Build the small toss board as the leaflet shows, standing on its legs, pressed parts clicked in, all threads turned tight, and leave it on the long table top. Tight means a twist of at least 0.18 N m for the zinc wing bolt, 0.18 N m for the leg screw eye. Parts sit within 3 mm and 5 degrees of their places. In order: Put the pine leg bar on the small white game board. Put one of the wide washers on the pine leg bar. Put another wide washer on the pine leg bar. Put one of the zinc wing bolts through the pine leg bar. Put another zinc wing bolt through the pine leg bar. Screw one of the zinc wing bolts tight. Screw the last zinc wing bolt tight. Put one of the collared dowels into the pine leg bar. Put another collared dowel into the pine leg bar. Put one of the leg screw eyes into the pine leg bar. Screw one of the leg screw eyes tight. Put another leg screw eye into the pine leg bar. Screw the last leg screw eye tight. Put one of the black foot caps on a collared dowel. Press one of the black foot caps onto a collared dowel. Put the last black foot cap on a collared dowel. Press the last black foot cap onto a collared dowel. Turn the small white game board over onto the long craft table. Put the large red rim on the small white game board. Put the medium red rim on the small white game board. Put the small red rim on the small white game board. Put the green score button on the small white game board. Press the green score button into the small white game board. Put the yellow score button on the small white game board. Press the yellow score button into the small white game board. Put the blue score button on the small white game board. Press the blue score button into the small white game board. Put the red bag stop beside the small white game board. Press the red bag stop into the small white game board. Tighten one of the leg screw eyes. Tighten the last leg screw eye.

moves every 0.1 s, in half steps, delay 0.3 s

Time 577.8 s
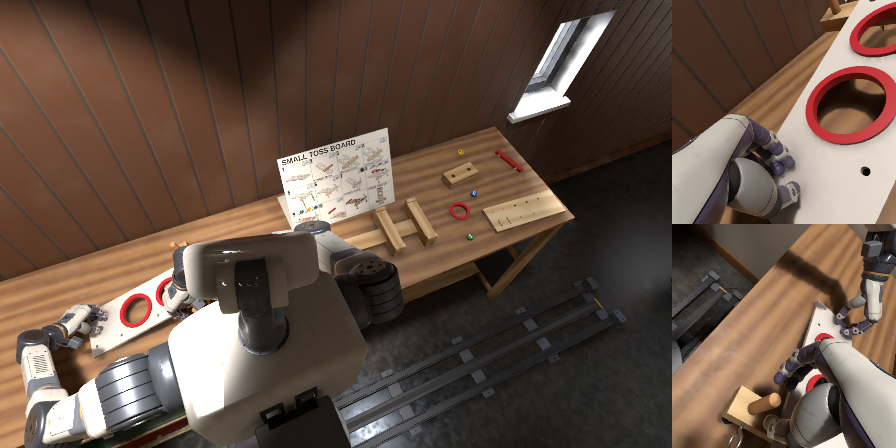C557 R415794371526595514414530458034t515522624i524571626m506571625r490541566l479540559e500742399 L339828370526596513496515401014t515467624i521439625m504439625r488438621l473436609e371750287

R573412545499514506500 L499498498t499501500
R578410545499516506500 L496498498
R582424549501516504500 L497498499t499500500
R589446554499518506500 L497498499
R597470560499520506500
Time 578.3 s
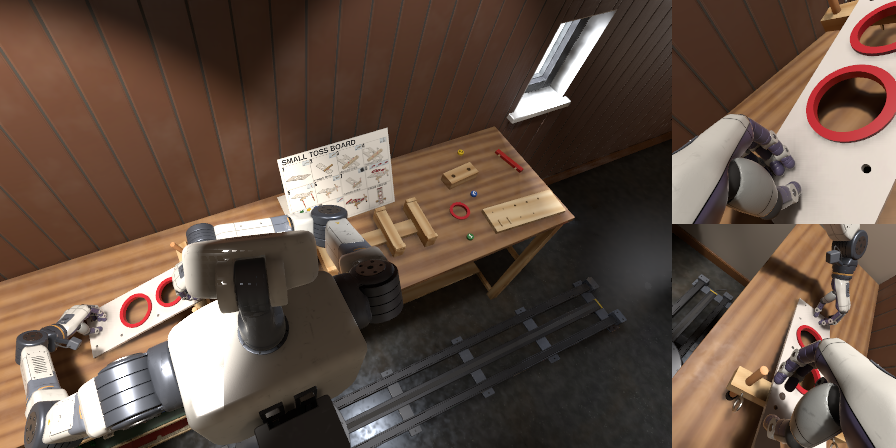C557 R426775378524597511410526465033t515522624i524571626m506571625r490541566l479540559e512735408 L338828369525596514495515401014t516468624i521439625m504439625r488438621l473436609e371750287

R607488564499522506500 L500498500
R611498566499522506500 L500496500
R611500566498522508500
R608500565498522508500
R609500567500522507500 L500500500
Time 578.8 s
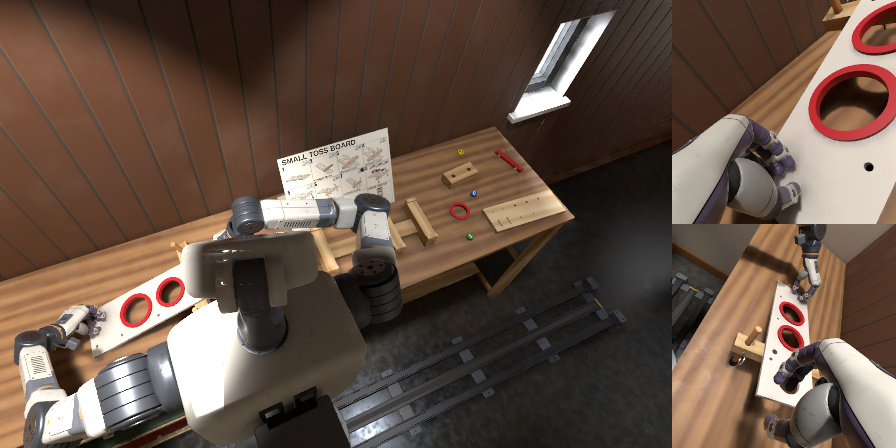C557 R450762392519598507404520481033t515522624i524571626m506571625r490541566l479540559e541730413 L337828369525596514495516401014t515468624i521439625m504439625r488438621l473436609e371750287

R611500566500522507500
R612500568500522507500
R611500566498522508500
R611500566498522508500 L500498500
R611500566500522507500 L499498498
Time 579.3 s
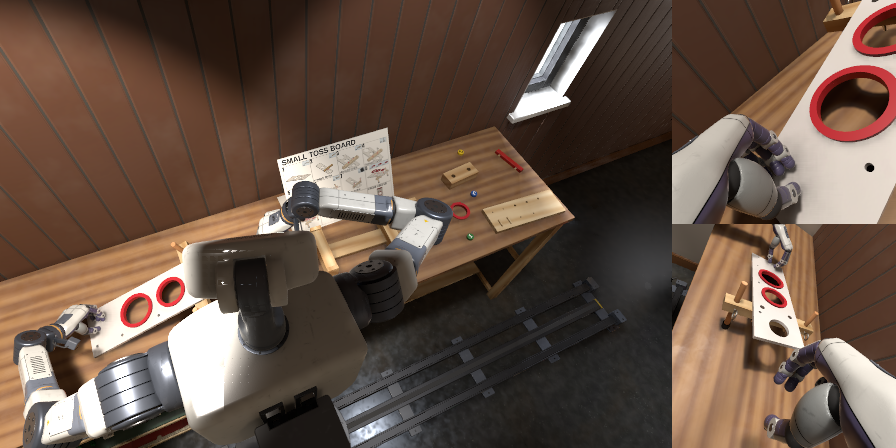C557 R478762409513599503401513501033t515522624i524571626m506571625r490541566l479540559e577721404 L337827369525596514495516401014t515468624i521439625m504439625r488438621l473436609e371749287

R611500566500522507500 L499496498
R608500565500522507500 L499488498
R608500565500522507500 L496476498498500501500
R595500557500520507500 L509458499498500504500
R571500542499514506500 L533438507497502507500
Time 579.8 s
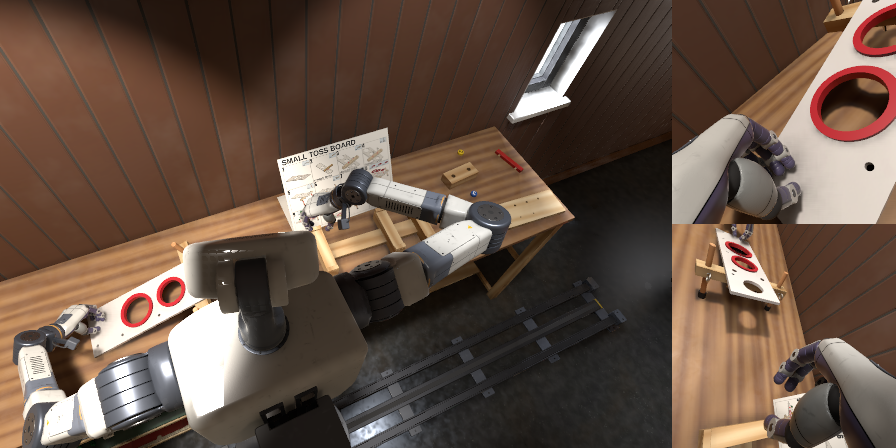C557 R507762425506600501402505520033t515522624i524571626m506571625r490541566l479540559e601700387 L337827369525596514495516401014t515468624i521439625m504439625r488438621l473436609e371749286

R542502523499508503500 L562422514496504508500
R518500509 L581412518495504511500
L593410520495506511500
R500500500500500500500 L596406523495506511500
L595406524495506511500
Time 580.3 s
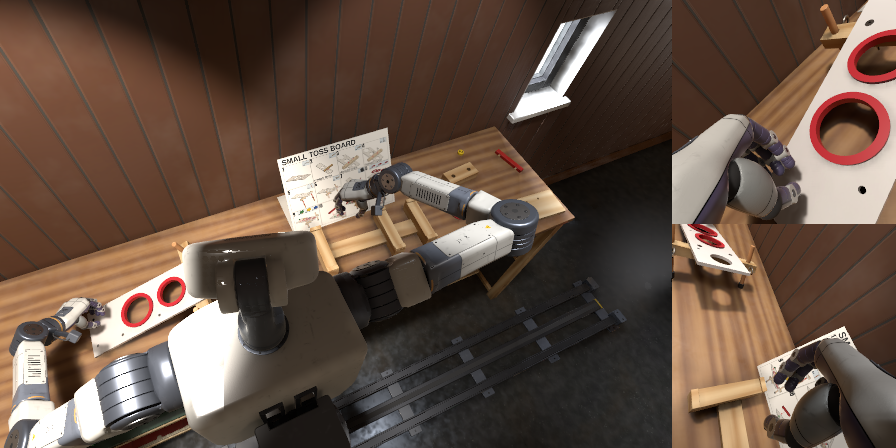C557 R528762437500600500406500534033t515522624i524571626m506571625r490541566l479540559e607687379 L343814370521597511494513401014t515468624i521439625m504439625r488438621l473436609e368744275

L595406524495504511500
L594406522495504511500
L594406522494506509500
L594406522495506511500
L591410521495504511500
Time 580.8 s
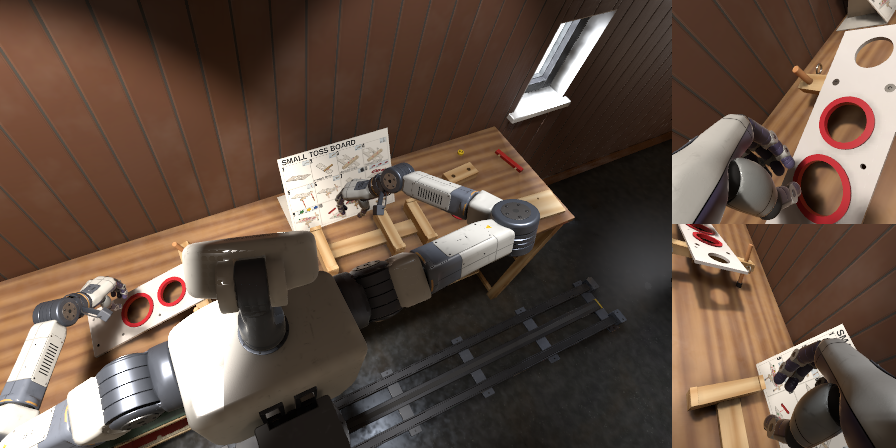C557 R528762438500600500406500534033t515522624i524571626m506571625r490541566l479540559e607686379 L367791375511599506488507401014t515468624i521439625m504439625r488438621l473436609e361732268

L580422519494504509500
L558440515496504508500
L534464508
L516484502
hold
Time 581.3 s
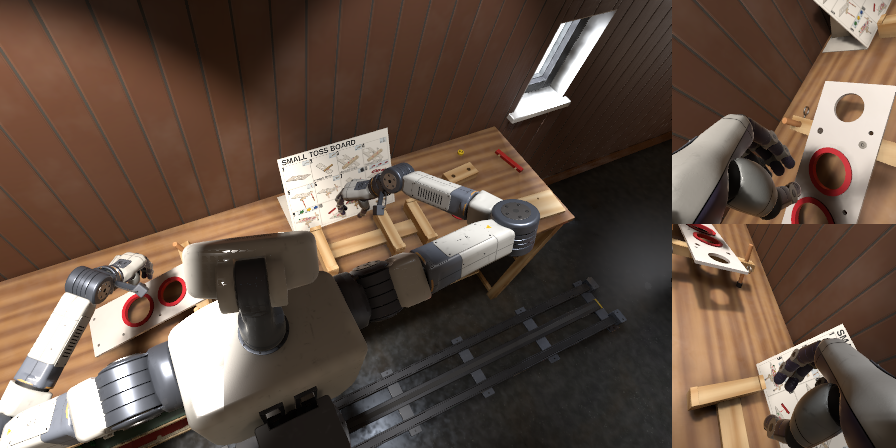C557 R528762438500600500406500534033t515522624i524571626m506571625r490541566l479540559e607686379 L390768380501600501484501401014t515468624i521439625m504439625r488438621l473436609e359734278

hold
hold
hold
hold
hold
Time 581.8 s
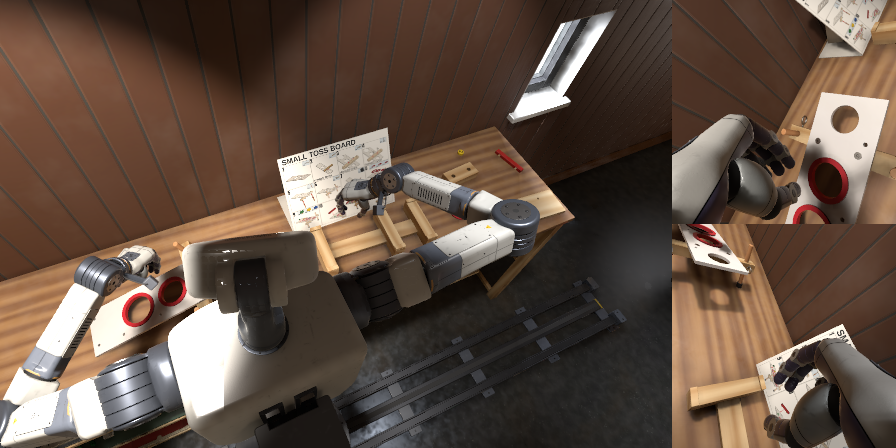C557 R528762438500600500406500534033t515522624i524571626m506571625r490541566l479540559e607686379 L394763381499600500482500402014t515468624i521439625m504439625r488438621l473436609e359735283

R502500499
hold
hold
hold
hold
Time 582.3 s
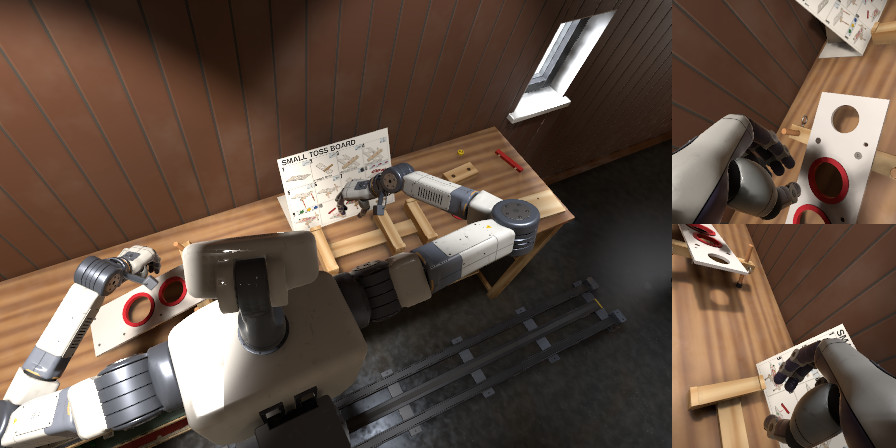C557 R528762438500600500406500534033t515522624i524571626m506571625r490541566l479540559e607686379 L394763381499600500482500402014t515468624i521439625m504439625r488438621l473436609e359735283

hold
hold
hold
Re501508497 Le499500498
hold
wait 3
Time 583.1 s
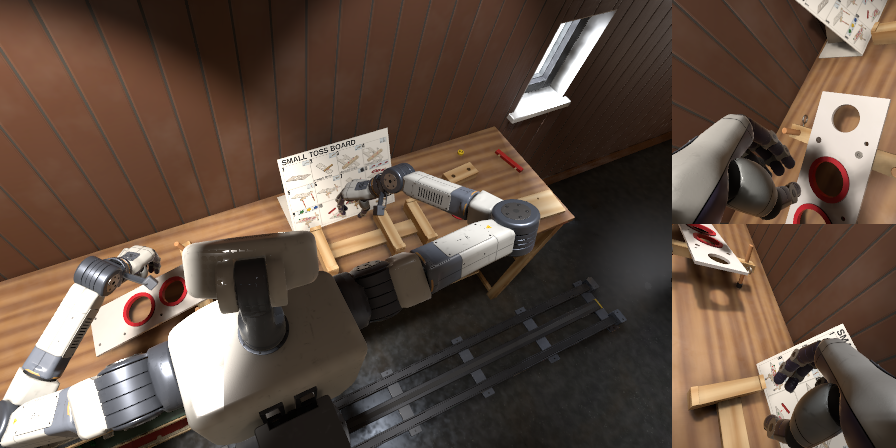C557 R529762438500600500406500534033t515522624i524571626m506571625r490541566l479540559e607687379 L394763381499600500482500402014t515468624i521439625m504439625r488438621l473436609e359735283

Re500504500
hold
Re502510496 Le500502500
hold
hold
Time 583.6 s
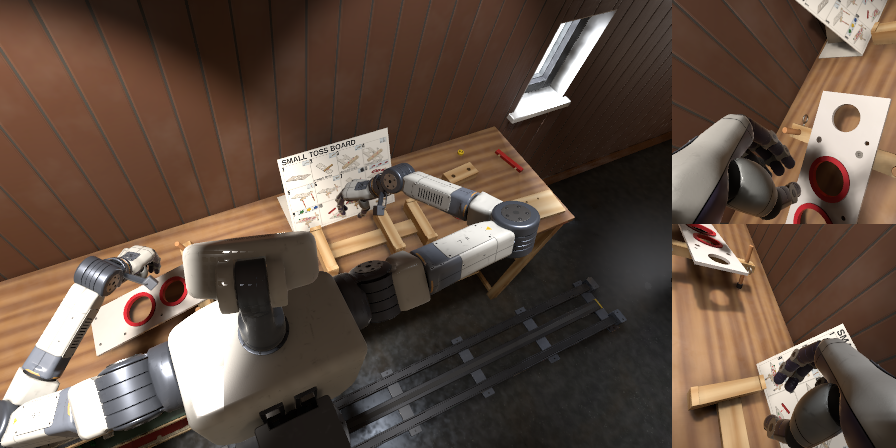C557 R528762438500600500406500534033t515522624i524571626m506571625r490541566l479540559e607687378 L394763381499600500482500402014t515468624i521439625m504439625r488438621l473436609e359735283

hold
hold
Re500500500
Re500500500
Re500500500
Re500500500
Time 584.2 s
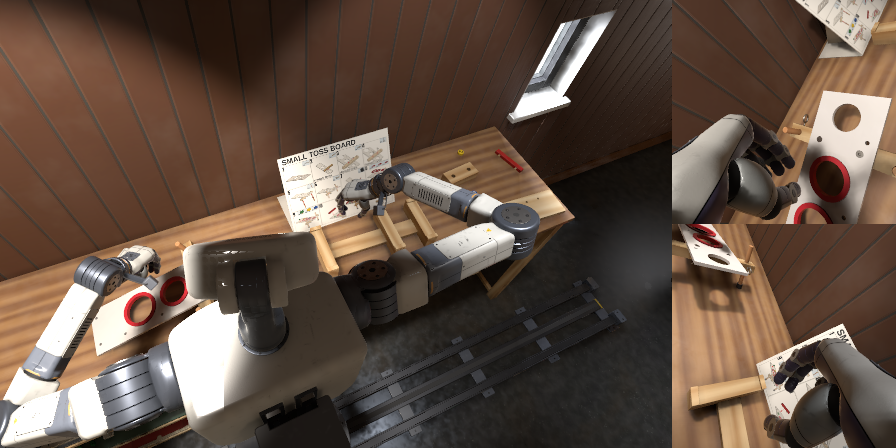C557 R528762438500600500406500534033t515522624i524571626m506571625r490541566l479540559e608689378 L394763381499600500482500402014t515468624i521439625m504439625r488438621l473436609e359736283

Re500500500
Re500500500
Re500500500
Re500500500
Re500500500
Re500500500
Re500500500
Re500500500
Re500500500
Re500500500
Re500500500
Re500500500
hold
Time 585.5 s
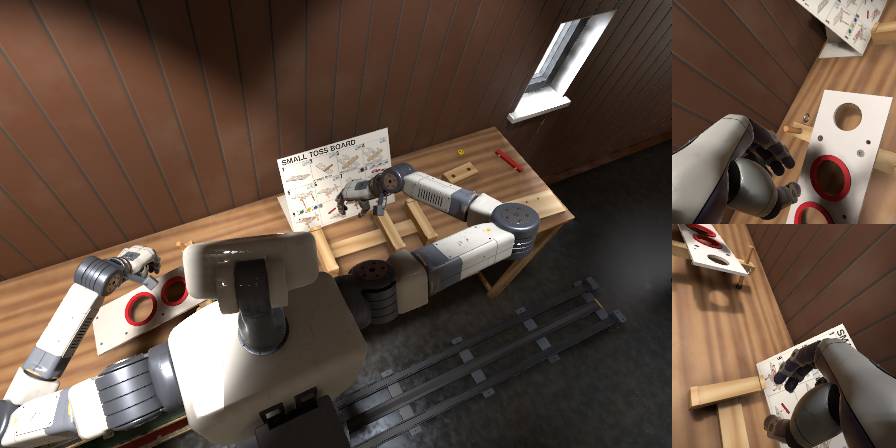C557 R528762438500600500406500534033t515522624i524571626m506571625r490541566l479540559e608689378 L394763381499600500482500402014t515468624i521439625m504439625r488438621l473436609e359736283

hold
hold
hold
hold
hold
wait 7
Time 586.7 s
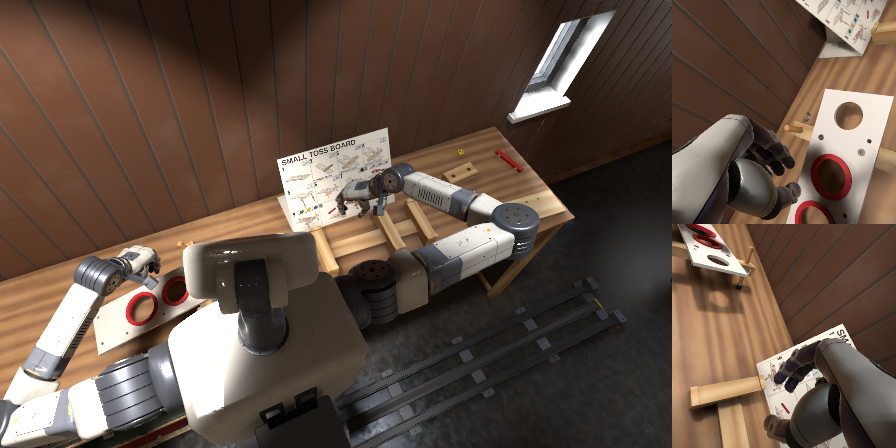C557 R528762438500600500406500534033t515522624i524571626m506571625r490541566l479540559e608689378 L394763381499600500482500402014t515468624i521439625m504439625r488438621l473436609e359736283

hold
hold
hold
hold
hold
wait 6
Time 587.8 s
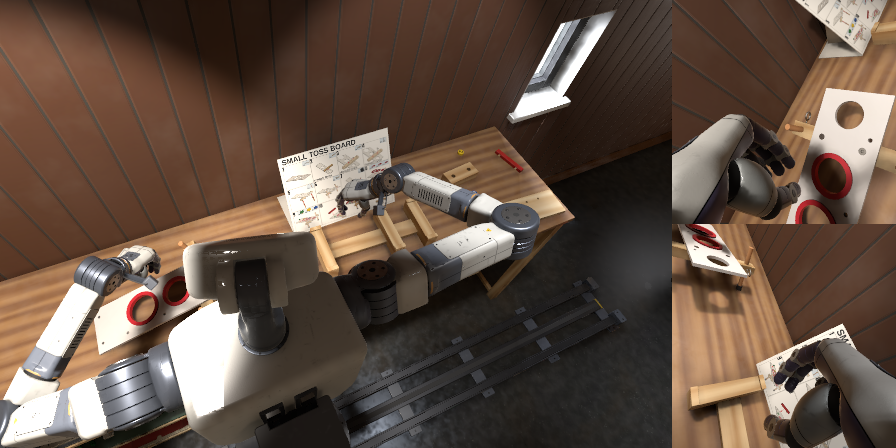C557 R528762438500600500406500534033t515522624i524571626m506571625r490541566l479540559e608689378 L394763381499600500482500402014t515468624i521439625m504439625r488438621l473436609e359736283

hold
hold
hold
hold
hold
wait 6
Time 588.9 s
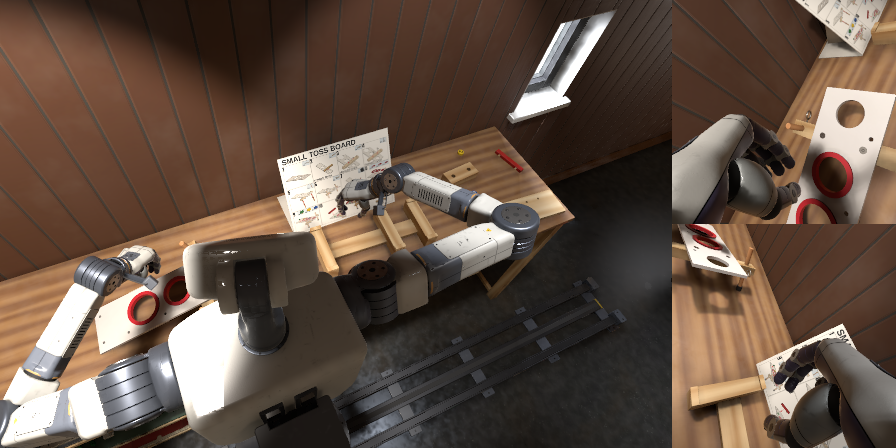C557 R528762438500600500406500534033t515522624i524571626m506571625r490541566l479540559e608689378 L394763381499600500482500402014t515468624i521439625m504439625r488438621l473436609e359736283

hold
hold
hold
hold
hold
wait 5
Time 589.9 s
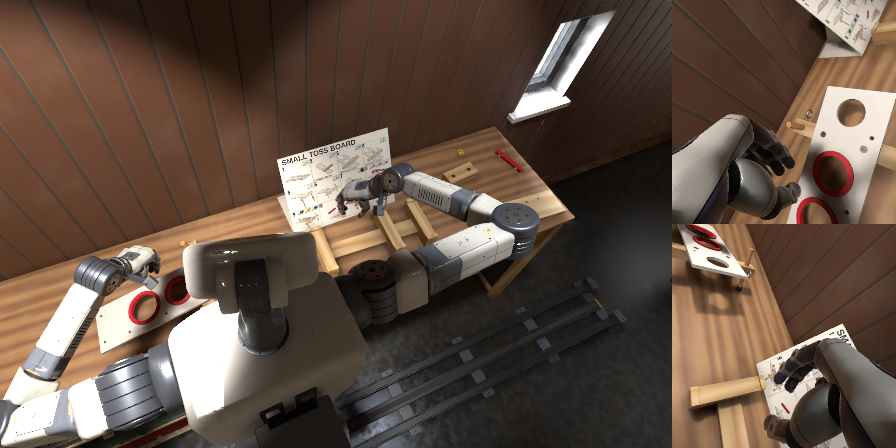C557 R528762438500600500406500534033t515522624i524571626m506571625r490541566l479540559e608689378 L394763381499600500482500402014t515468624i521439625m504439625r488438621l473436609e359736283

hold
hold
hold
hold
hold
hold
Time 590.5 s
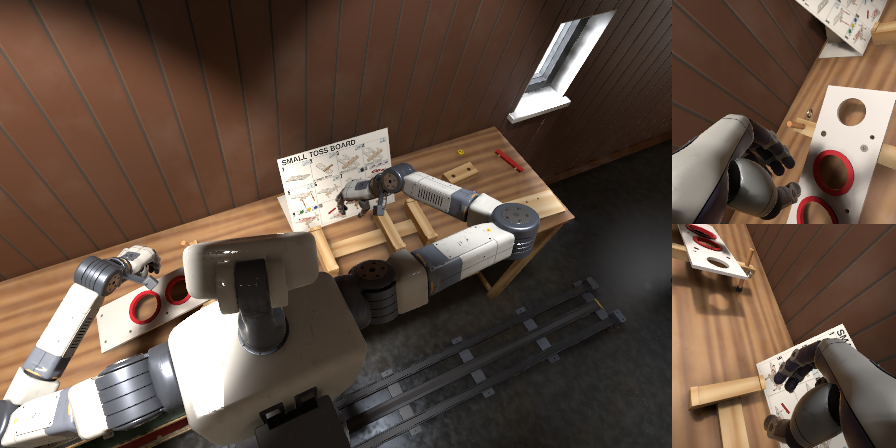C557 R528762438500600500406500534033t515522624i524571626m506571625r490541566l479540559e608689378 L394763381499600500482500402014t515468624i521439625m504439625r488438621l473436609e359736283

hold
hold
hold
hold
hold
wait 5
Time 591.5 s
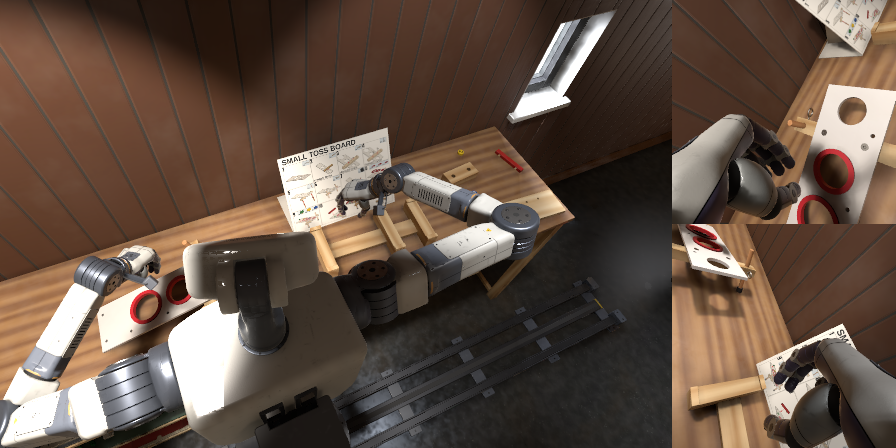C557 R528762438500600500406500534033t515522624i524571626m506571625r490541566l479540559e608689378 L394763381499600500482500402014t515468624i521439625m504439625r488438621l473436609e359736283

hold
hold
hold
hold
hold
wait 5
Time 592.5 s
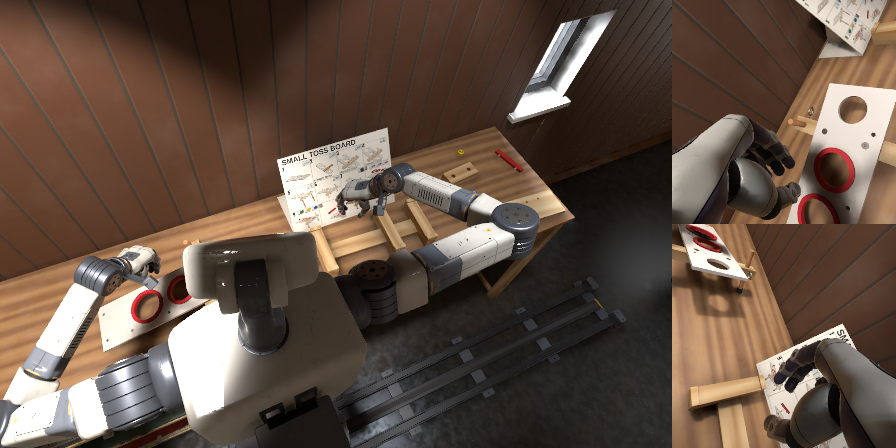C557 R528762438500600500406500534033t515522624i524571626m506571625r490541566l479540559e608689378 L394763381499600500482500402014t515468624i521439625m504439625r488438621l473436609e359736283

hold
hold
hold
hold
hold
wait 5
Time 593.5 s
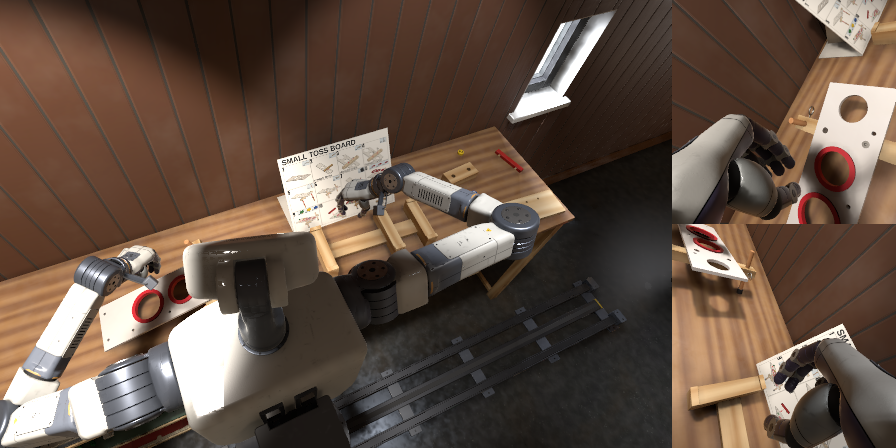C557 R528762438500600500406500534033t515522624i524571626m506571625r490541566l479540559e608689378 L394763381499600500482500402014t515468624i521439625m504439625r488438621l473436609e359736283

hold
hold
hold
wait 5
B500498500
B500492500
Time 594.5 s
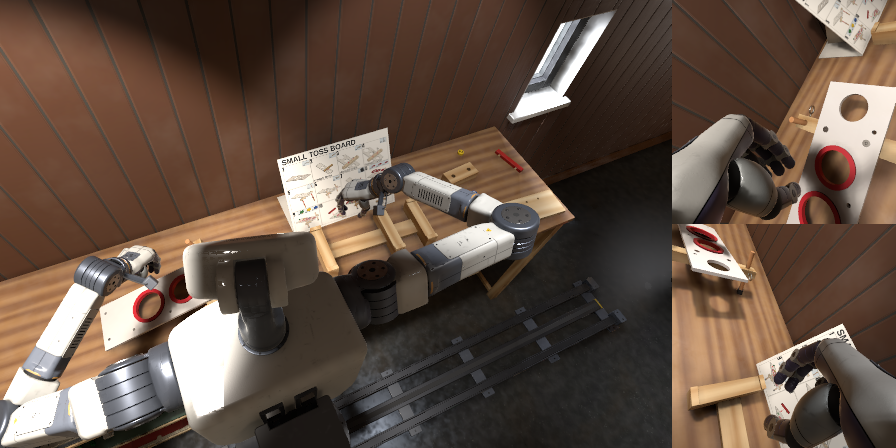C557 R528762438500600500406500534033t515522624i524571626m506571625r490541566l479540559e608689378 L394763381499600500482500402014t515468624i521439625m504439625r488438621l473436609e359736283

L501500502 B500483500
B500473500
B500465500
B500457500
B500451500
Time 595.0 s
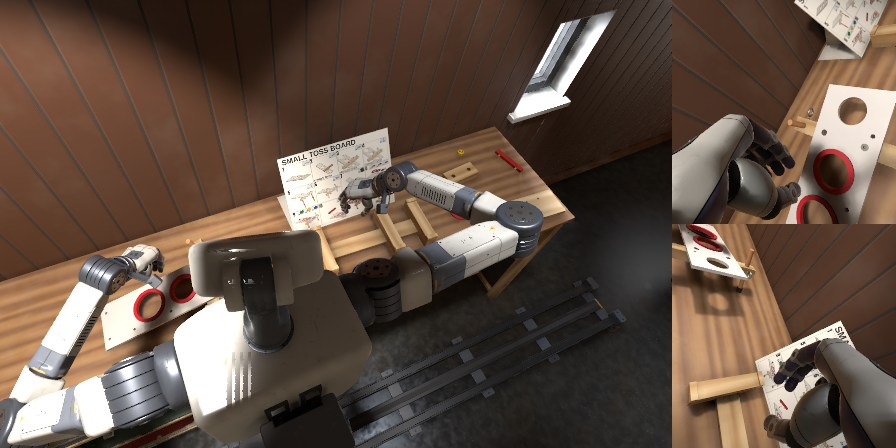C557 R532762439501600500406500534033t515522624i524571626m506571625r490541566l479540559e611689380 L398763383500600501482500402014t515468624i521439625m504439625r488438621l473436609e363736285

B499445500
B499440500
B500437500
B500434500
B500432501
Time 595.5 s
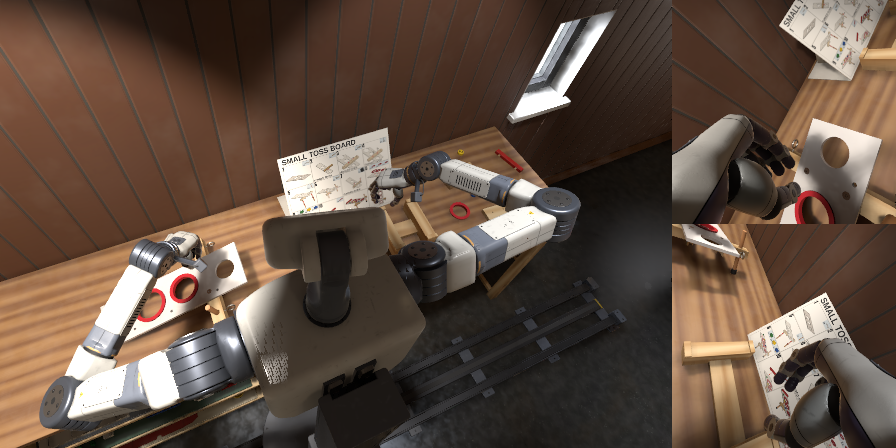C557 R557762451500600500406500534033t515522624i524571626m506571625r490541566l479540559e633689390 L422763394499600500482500402014t515468624i521439625m504439625r488438621l473436609e385736295

B499431501
B499432500
B500435500
B499438500
B499443500
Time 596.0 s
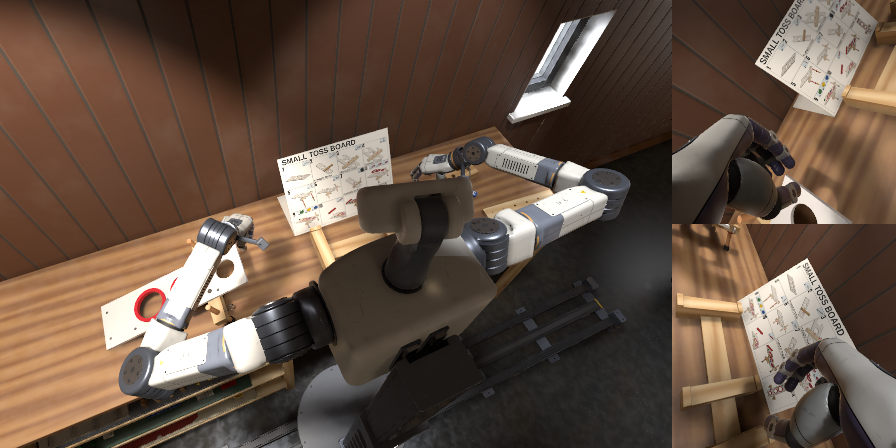C557 R591762467500600500406500534033t515522624i524571626m506571625r490541566l479540559e667689405 L456763410499600500482500402014t515468624i521439625m504439625r488438621l473436609e418736310

B500447500
B500454500
B500462500
B500469500
B499478500
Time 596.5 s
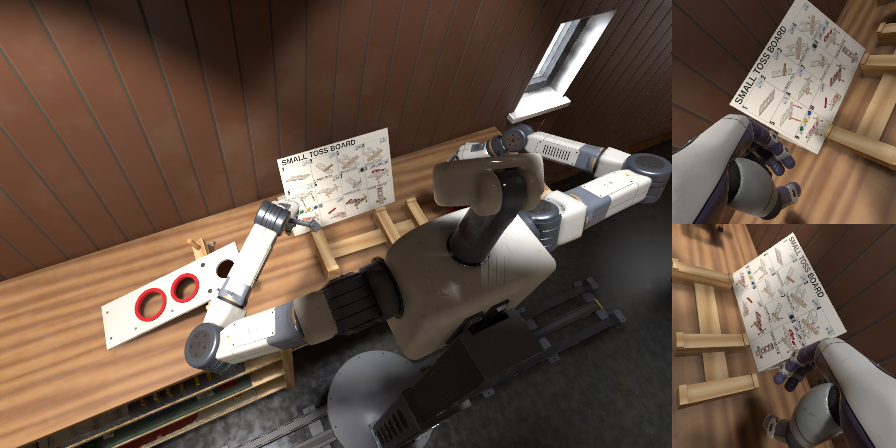C557 R620762480500600500406500534033t515522624i524571626m506571625r490541566l479540559e697689420 L486763423499600500482500402014t515468624i521439625m504439625r488438621l473436609e449736325

B499487500
L495500496500500500500
hold
hold
hold
